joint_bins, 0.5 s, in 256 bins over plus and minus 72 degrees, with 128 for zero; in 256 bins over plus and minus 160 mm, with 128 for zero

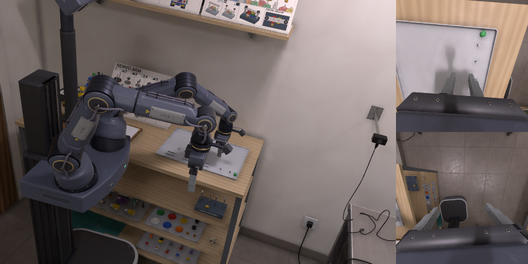R joints -16 30 -7 72 -16 82 13, 528 -189 359, 0 0 -100, 0 -100 0, 110. L joints -4 64 -54 71 36 54 -51, 551 404 77, 0 0 -100, -13 -99 0, 30. Torso joints 585. Base. Camera 665 -1159 1136, -13 84 -52, 97 23 13

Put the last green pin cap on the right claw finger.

128 128 128 128 128 128 128 255 132 148 132 88 126 142 151 70 128 128 128 128
